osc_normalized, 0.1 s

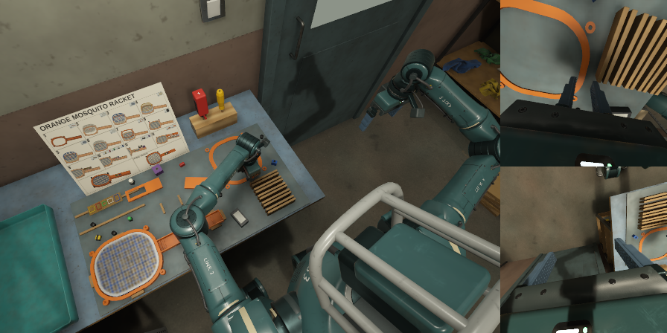R 382 -399 325, 0 0 -100, 0 100 0, 110. L 514 -14 70, 0 0 -100, -100 0 0, 28. Base. Camera 137 214 989, 38 -25 -89, -48 -87 3

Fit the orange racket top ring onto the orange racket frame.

[0.000, 0.000, 0.000, 0.000, 0.000, 0.000, -1.00, 0.005, -0.005, -0.010, 0.000, 0.000, 0.000, 0.49, 0.000, 0.000, 0.000]
